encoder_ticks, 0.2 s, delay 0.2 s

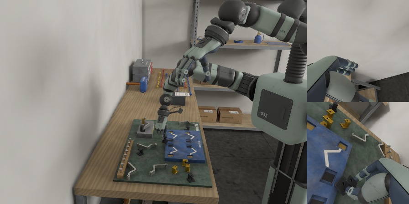R joints 110 22 -52 95 -70 -4 -60, 393 -426 934, -15 -4 -99, 77 62 -14, 4, tips 14 28 104, 13 51 106, 5 38 53, -8 37 46. L joints 157 -9 28 54 42 -60 -16, 567 58 1415, 0 0 -100, -100 0 0, 81, tips 13 10 103, 18 -89 104, 3 -89 105, -11 -90 102. Torso joints 827. Base. Camera 951 604 1613, -40 -84 -38, -90 43 2
3303,2295,1460,3133,1249,1999,1371,4,14,28,104,13,51,106,5,38,53,-8,37,46,3831,1946,2364,2667,2530,1366,1860,81,13,10,103,18,-89,104,3,-89,105,-11,-90,102,827,0,0,2048

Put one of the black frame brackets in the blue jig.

3319,2303,1496,3129,1262,1872,1246,0,14,37,101,14,41,102,5,38,53,-8,37,46,3830,1947,2364,2667,2530,1366,1860,81,13,10,103,18,-89,104,3,-89,105,-11,-90,102,827,0,0,2048
